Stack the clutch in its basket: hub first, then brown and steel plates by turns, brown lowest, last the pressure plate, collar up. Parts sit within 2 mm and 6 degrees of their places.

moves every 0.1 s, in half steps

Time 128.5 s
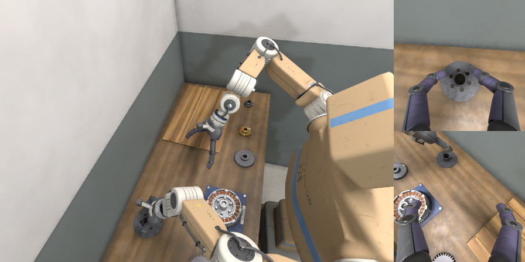C553 R489676362448579469449500586126t500418641i500582642e556617428 L439705306436577508513500599055t500536646i500465647e513629259

R466468563498502506500 L511520494
R471474552499500504500 L510520495
R476478543499500504500 L507516495
R484482528 L504510495
R490486518 L503506497
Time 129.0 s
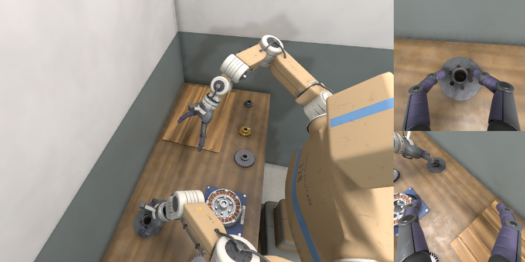C553 R482670375445577467449500586126t500418641i500582642e562618433 L440710305436577508513500599055t500536646i500465647e513631258

R496492507
hold
hold
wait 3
R502498494
hold
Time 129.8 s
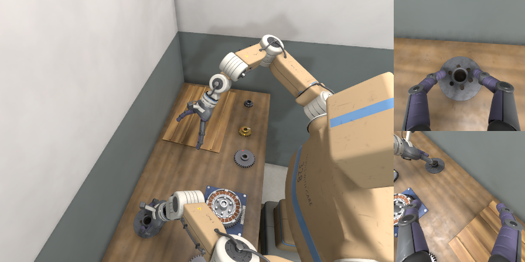C553 R481670376445577468449500586126t500418641i500582642e562618433 L440710305436577508513500599055t500536646i500465647e513631258

R502496494
hold
hold
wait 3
L503508497
L503518497
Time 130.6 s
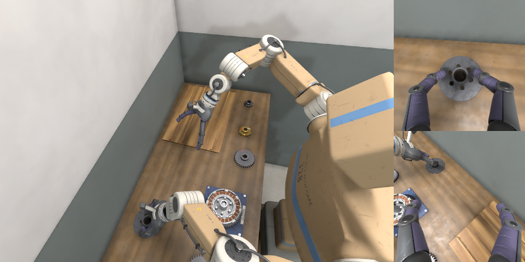C553 R481670376445577468449500586126t500418641i500582642e562618433 L440711305436577508513500599055t500536646i500465647e512632258

L503524497
L503524497
L503524497
L503518497
L503510497
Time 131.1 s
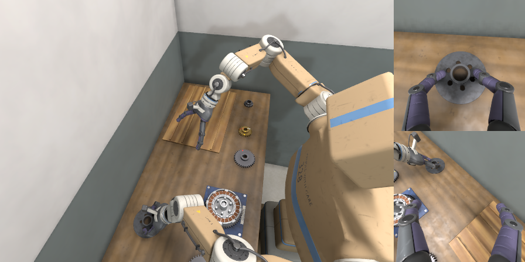C553 R481670376445577468449500586126t500418641i500582642e562618433 L440718305436577508513500599055t500536646i500465647e512637259

L503506497
L503502497
hold
hold
Lt500495500i500505500
hold
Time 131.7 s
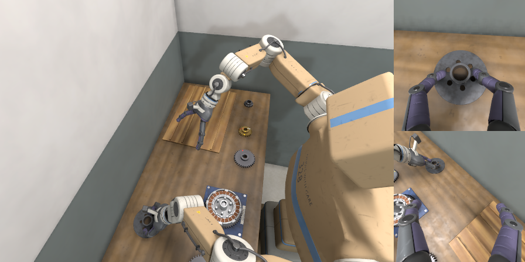C553 R481670376445577468449500586126t500418641i500582642e562618433 L440719305436577508513500599051t500533646i500466647e512637259

Lt500495500i500505500
Lt500495500i500505500
Lt500495500i500505500
Lt500499500i500505500
Lt500501500i500505500
Lt500494498i500508498
Lt500484495i500519493
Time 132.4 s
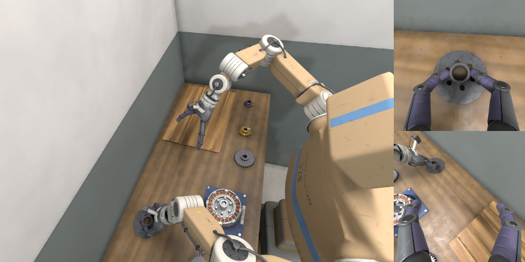C553 R481670376445577468449500586126t500418641i500582642e562618433 L440719305436577508513500599039t500529646i500474647e512637259

Lt500476492i500530488
Lt500475491i500532486
Li500532486
hold
Li500533486
hold
L504486498
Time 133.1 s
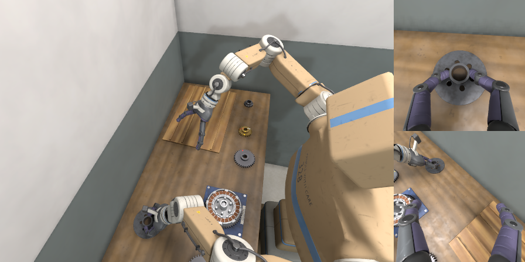C553 R481670376445577468449500586126t500418641i500582642e562618433 L440719305436577508513500599036t500526646i500474646e512637259

L507468498
L523450498500506500500
L548444502500514500500e496456462
Re498498499 L573444505500520500500
L588446508500524500500
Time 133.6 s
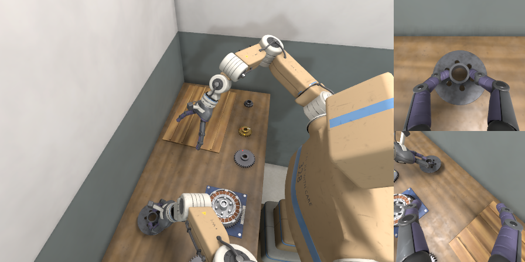C553 R481670376445577468449500586126t500418641i500582642e562618433 L449708306437576514522500598036t500526646i500474646e512627252

L594452510501528498500
L601456511500534497500
L603458510498536499500
L603464510500536500500
L604472511501536498500
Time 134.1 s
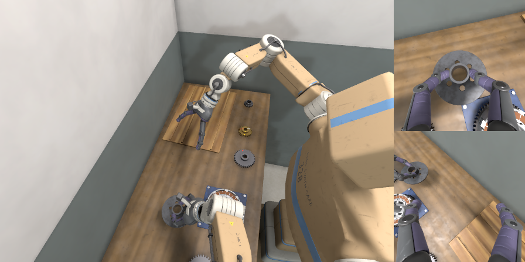C553 R481670376445577468449500586126t500418641i500582642e562618433 L475697310443576532549500587036t500526646i500474646e514615241

L606478512500536497500
L607484514498536499500
L606488512500532500500
L601492511501530498500e509484508
L591494511501524498500
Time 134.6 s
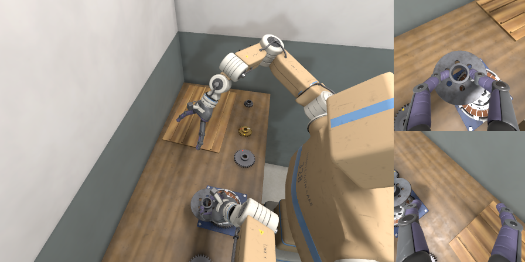C553 R481670376445577468449500586126t500418641i500582642e562618433 L499694313454576546571500571036t500526646i500474646e516610239

L577500509498518499500
L564506508498514499500
L544512504
L523516501501504498500
L510514498
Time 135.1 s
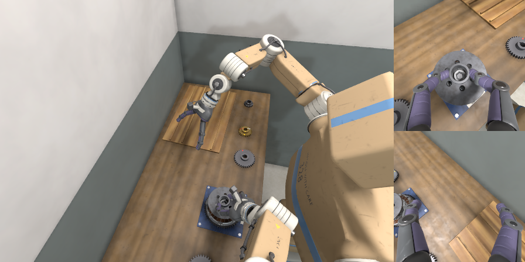C553 R481670376445577468449500586126t500418641i500582642e562618433 L516697316461577551579500561036t500526646i500474646e517609245

hold
L503498497
hold
hold
hold
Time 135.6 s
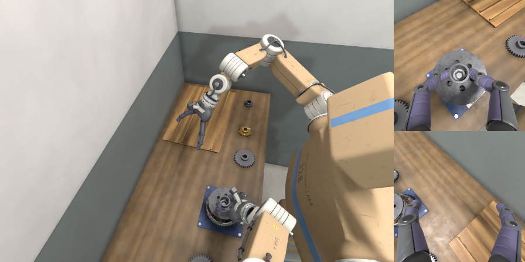C553 R481670376445577468449500586126t500418641i500582642e562618433 L516698316461577551580500561036t500526646i500474646e517610245

hold
hold
L501500498
L501502498
L501506498502500501500
L501508498
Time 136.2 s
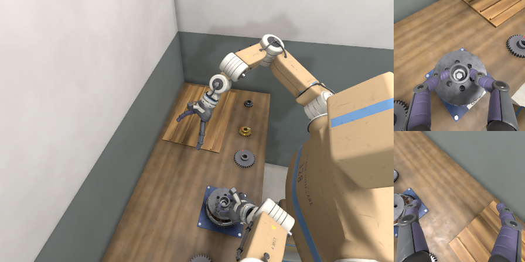C553 R481670376445577468449500586126t500418641i500582642e562618433 L515699316461576552580499561036t500526646i500474646e516611245

L501508498
L501508498
L504508498
L504508498
L503508497
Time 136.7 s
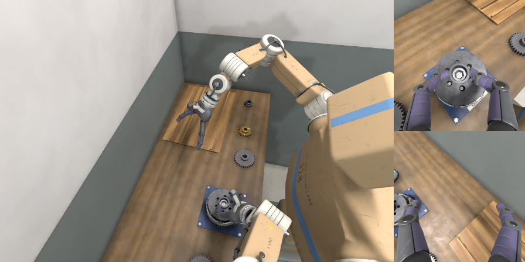C553 R481670376445577468449500586126t500418641i500582642e562618433 L515702316461576552580500561036t500526646i500474646e515614246

L503508497
L503508497
L501508498
L501508498
L504508498
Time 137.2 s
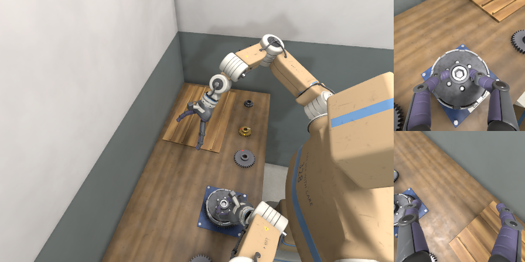C553 R481670376445577468449500586126t500418641i500582642e562618433 L515705316461576552580499561036t500526646i500474646e514617246

L504506498
L501504498
L501502498
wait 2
Lt500482494i500525491
Lt500494499i500509498
Lt500501500i500499500
Lt500503500i500497500
